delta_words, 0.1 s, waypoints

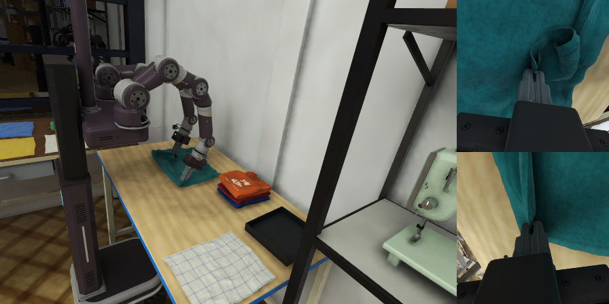R -145 681 1138, -42 86 -28, 71 51 49, 4. L -244 679 1417, -35 90 -25, -73 -43 -54, 2. Base. Camera 711, 5 41 91, 99 -11 0

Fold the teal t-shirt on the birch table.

R right 9 down 3 away 5 tipleft 1 open 2 L right 10 down 3 away 7 tipright 1 close 2 B500500500
